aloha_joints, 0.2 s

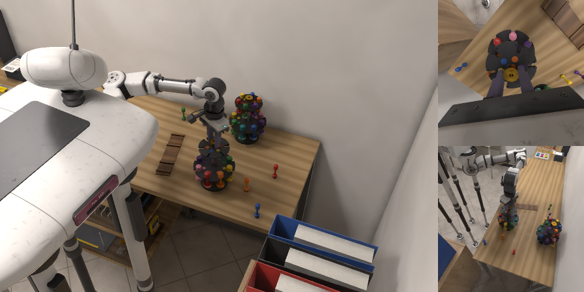R joints -41 97 76 122 -104 -98 120, 605 -141 213, -1 0 -100, 39 92 0, 29. Torso joints 688. Base. Camera -402 -706 1256, 65 35 -68, 48 -88 0
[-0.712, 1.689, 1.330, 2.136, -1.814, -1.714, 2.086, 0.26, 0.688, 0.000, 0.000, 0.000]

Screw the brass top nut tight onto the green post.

[-0.701, 1.652, 1.310, 2.135, -1.790, -1.755, 2.543, 0.18, 0.687, 0.000, 0.000, 0.000]
